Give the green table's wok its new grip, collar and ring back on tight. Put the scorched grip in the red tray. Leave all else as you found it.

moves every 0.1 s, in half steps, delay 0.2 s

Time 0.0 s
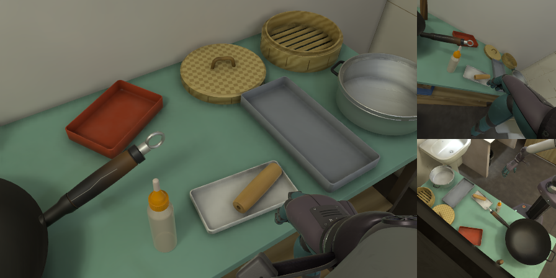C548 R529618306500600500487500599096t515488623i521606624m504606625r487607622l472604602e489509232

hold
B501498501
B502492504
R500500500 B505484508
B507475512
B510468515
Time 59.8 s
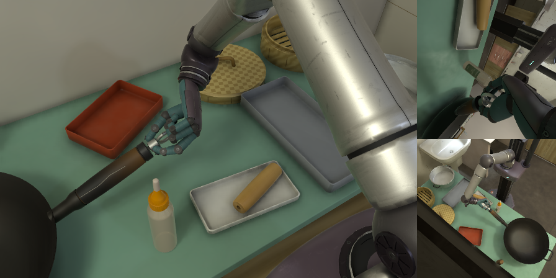C548 R475646379419534452559535427014t515531625i524561626m506559625r490540563l479539557e525550368

R500500500561474538500t501512497i498493498r500500497l500500498
R500500500567472540500t501513496r500500497l500500498
R500498500567472538500l500500498
R500498500569472539500i499492497r500501498l500501498
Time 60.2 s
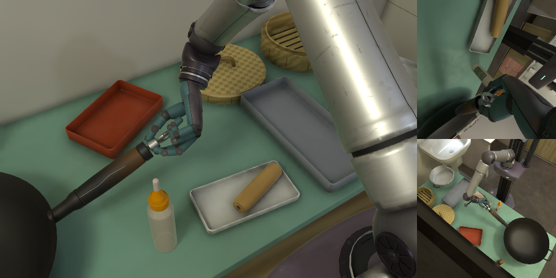C548 R475646379419533452558559444013t515531625i524561625m506558625r490540560l479540555e527544365

R500498500569472539500t500513496r500501498l500501498
R500498500569470540500m500495498
R500498500569470540500t500514496r500501499l500501499
R501498498567470540500i499491497
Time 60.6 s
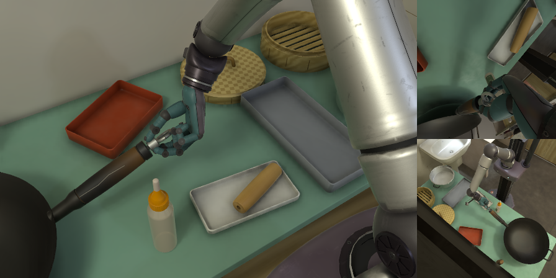C548 R475647380419533452548585479013t516532624i524561625m506558625r490541558l479541552e531535359

R499498497567472538500t500515495m500494497r500502499
R499498497567472538500i498490497
R499498497569472540500
R501498498569472540500
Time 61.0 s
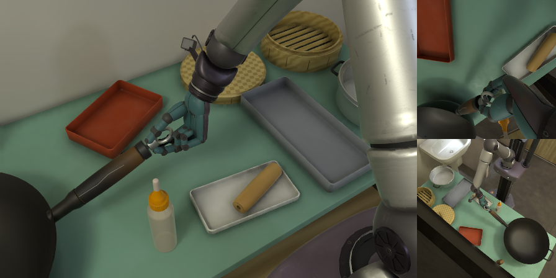C548 R475647380419533451528594518012t515532624i524561625m506558625r490542556l478542551e539530357

R501500496569472540500
R503500497567472540500
R501498496567472540500
R501494498567472540500m499496499r499501500
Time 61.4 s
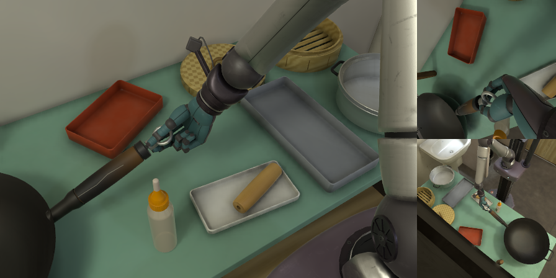C548 R474647380420534451499582557012t515532624i524561625m507558624r490543556l478542551e564536367

R499490502566474542500
R498488506568474542500
R498490506569474545500
R500490506569474545500
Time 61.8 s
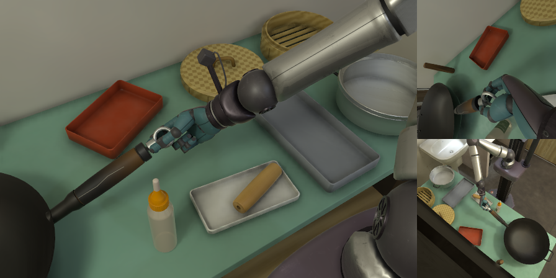C548 R475647379421535450474555579012t515531624i523561625m506557625r490543556l478542551e598569375

R501492503569474545500
R502492501568474542500
R503496499568474542500
R503496499566472542500
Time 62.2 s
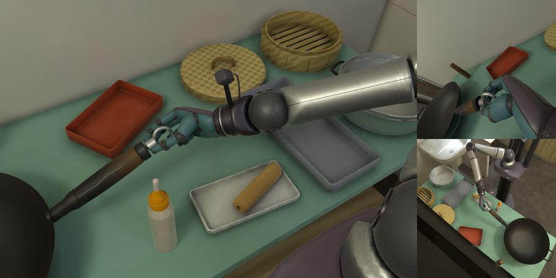C548 R474647380420534451455520587012t513532624i523561625m506558625r490543556l478542551e611594371

R504498499561474538500
R501498496552478533500t505515496m500494498
R503498497540484524500
R504496499526488517500
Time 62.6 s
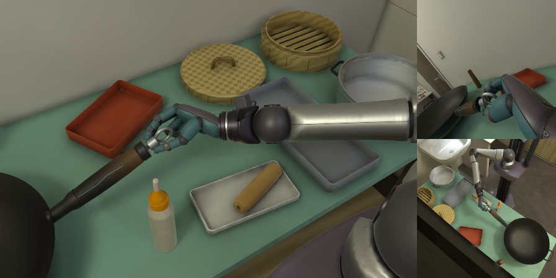C548 R475646381420535452442474577012t511532624i523560625m506558625r490543556l478542551e615618363

Rt506516495
R504496499507496504500
hold
hold
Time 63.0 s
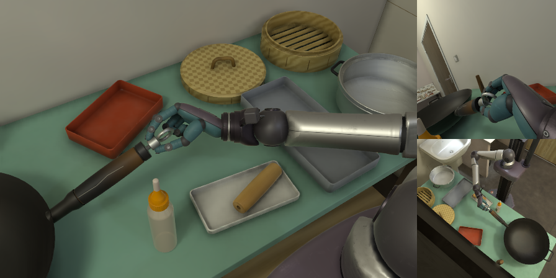C548 R475646381420534451441458569012t513531624i523560625m506558625r490543556l478542551e614623361

hold
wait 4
R499496497
hold
R499494496t506517495m500496498
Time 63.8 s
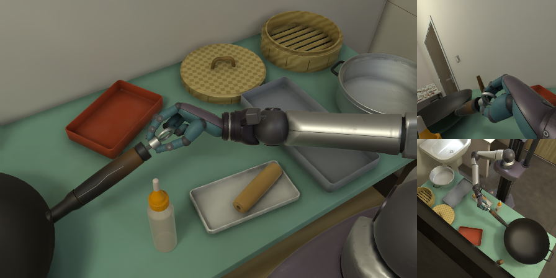C548 R475646381420534451440457568012t513531624i523560625m506558625r490543556l478542551e614623361

hold
hold
hold
R508494503
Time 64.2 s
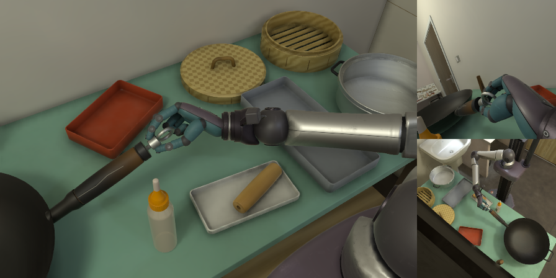C548 R475646381420534451440457568012t514531624i523560625m506557625r490543556l478542551e614623361

R516490508
R528486516
R536486523501502498500
R534492531504504489500t503516495i498489496
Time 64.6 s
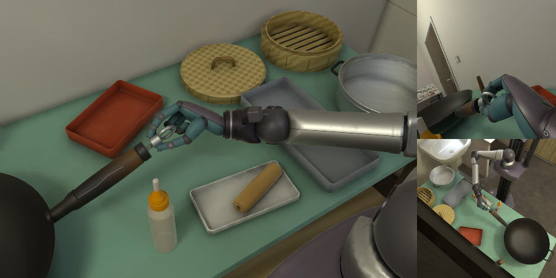C548 R477645381420534451440457568012t515532624i523561625m506557625r490543556l478542551e615622361

R524498534506508477500
R510508537510512465500
R500514536512514460500
R494518536515516456500
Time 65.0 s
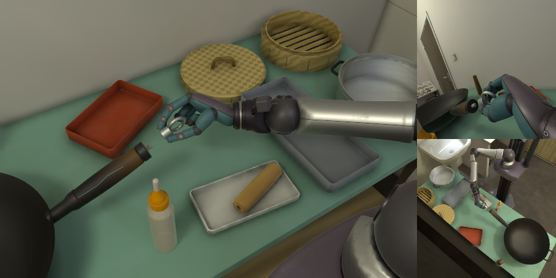C548 R481645387422543455439461569012t516532624i523561625m506557625r490543556l478542551e618611362

R491520537516516455500
R491520539516516453500
R491520539516516453500
R491522537516516453500
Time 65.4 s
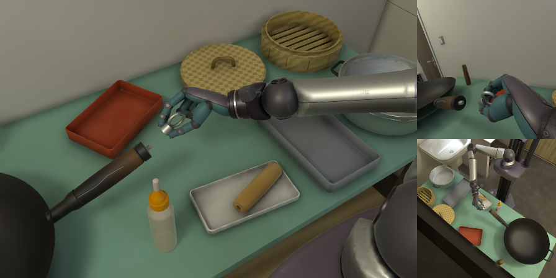C548 R481649394431564465437471572012t516532624i523561625m506557625r490543556l478542551e613593369

R490522537516516453500
R490522537516516453500
R489520538516516453500t502516495m500497499
R489520538516516453500
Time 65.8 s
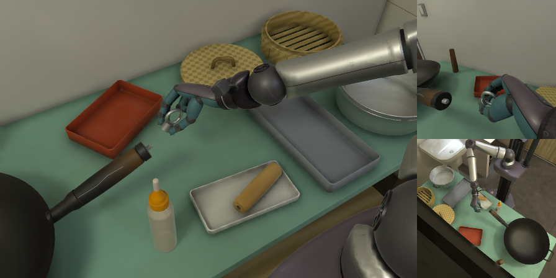C548 R480653399445580474436480575012t516532624i523561625m506557625r490543556l478542551e603577374

R489520538516516453500
R488522536516516453500
R488522534518516453500
R489522532518516453500
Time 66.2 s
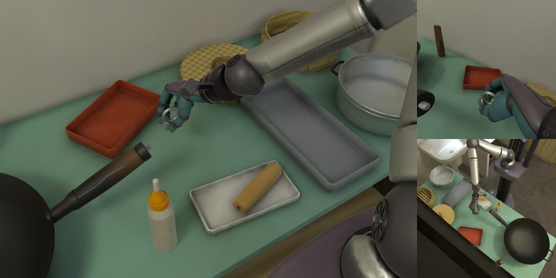C548 R479659406469594486440492579012t515532624i523561625m506558625r490543556l478542551e574551376

R490524530517516455500
R488536534516514461500
R490558535512510470500e357516474
R495588528508506482500e416562516
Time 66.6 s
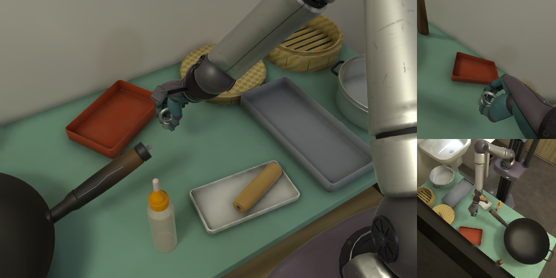C548 R478664412491600496445499584012t515532624i523561625m506558625r490543556l478542551e543540368

R499612516t501515495e467590548
R502604507e493592552
R502578501e504574544
R503544499e504544525
